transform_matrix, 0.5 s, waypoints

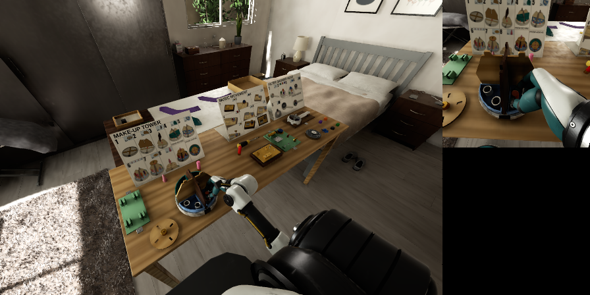R 413 -216 89, 15 55 -82, 97 -26 0, 4, tips 16 35 124, 16 63 125, 6 45 63, -10 43 56, -22 42 51. Base. Head -34 43. Camera 59 -51 741, 60 -41 -68, -56 -83 0
matrix: 0.208 0.967 0.148 0.413 0.795 -0.255 0.551 -0.216 0.570 0.003 -0.821 0.089; gripper: 0.004; thumb: 0.016 0.035 0.124; index: 0.016 0.063 0.125; middle: 0.006 0.045 0.063; ring: -0.010 0.043 0.056; little: -0.022 0.042 0.051
base: 0.000 0.000 0.000
head: -0.600 0.749

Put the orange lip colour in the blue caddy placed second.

matrix: 0.211 0.967 0.146 0.413 0.788 -0.256 0.560 -0.216 0.578 -0.003 -0.816 0.088; gripper: 0.011; thumb: 0.016 0.030 0.124; index: 0.015 0.069 0.125; little: -0.021 0.041 0.051
base: 0.000 -0.001 0.000
